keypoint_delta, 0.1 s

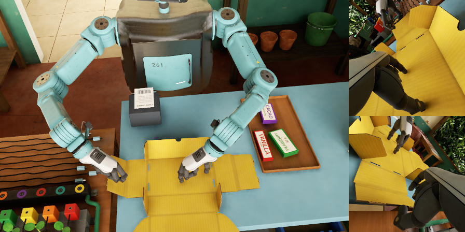R -236 893 562, 9 99 -6, 88 -10 -46, 25, tips 16 20 105, 16 77 108, 6 43 74. L 29 920 583, -1 100 -1, 93 1 37, 52, tips 16 0 124, 15 -90 126, 6 -43 74. Base. Camera 1796, -3 73 68, 100 4 0

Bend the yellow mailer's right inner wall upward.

R520500498505500500497500504t504502498i500500500m500500500 L501524500489499499512501507t508493501i500493499m500500500 B500500500
